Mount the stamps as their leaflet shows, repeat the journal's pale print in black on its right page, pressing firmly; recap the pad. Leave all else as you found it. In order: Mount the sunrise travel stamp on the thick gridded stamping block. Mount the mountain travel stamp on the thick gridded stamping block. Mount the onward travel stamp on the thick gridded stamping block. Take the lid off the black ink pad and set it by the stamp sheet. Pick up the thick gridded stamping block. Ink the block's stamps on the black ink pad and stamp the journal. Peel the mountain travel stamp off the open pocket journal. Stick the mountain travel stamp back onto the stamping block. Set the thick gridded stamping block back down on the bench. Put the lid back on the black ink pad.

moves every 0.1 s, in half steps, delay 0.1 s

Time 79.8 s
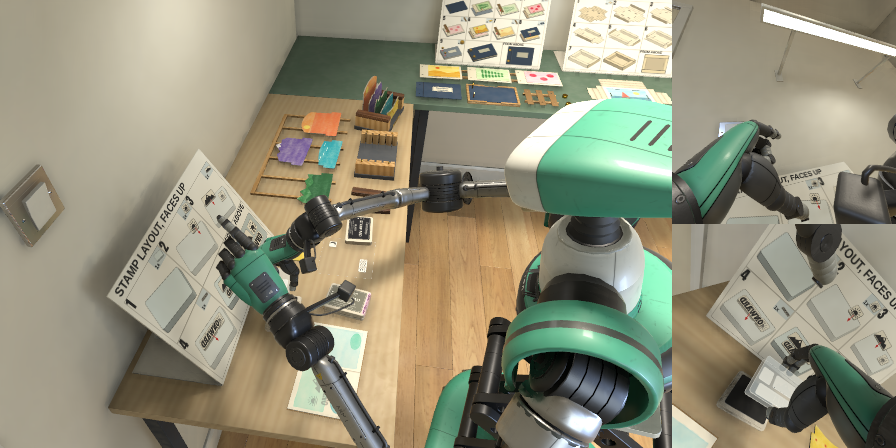C544 R470701402500600500400500505056t516513624i523583625m506583625r490543556l478542551e561673451 L460651388450525583539592495072t515512623i515394623m507456574r490460566l479461559e541699289

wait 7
Rt501537490
hold
hold
hold
hold
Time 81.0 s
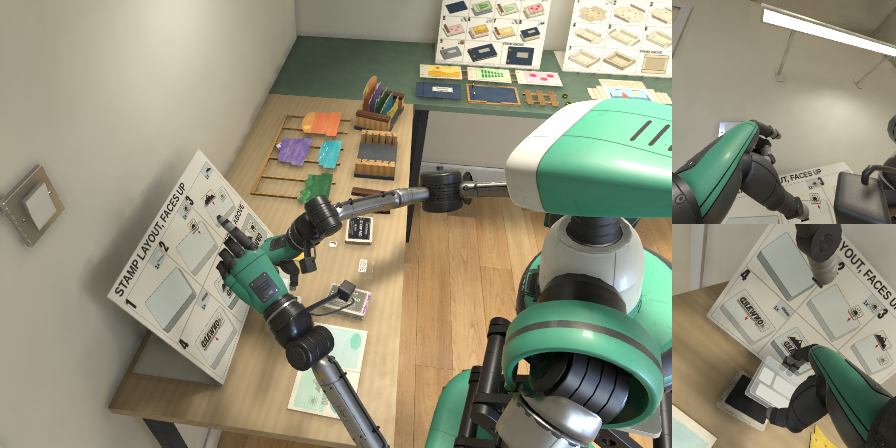C544 R470701402500600500400500505056t515513624i523583625m506583625r490543556l478542551e561673451 L460651388450525583539592495072t515512623i515394623m507456574r490460566l479461559e541699289

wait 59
Ri500480497m499480495
hold
hold
hold
hold
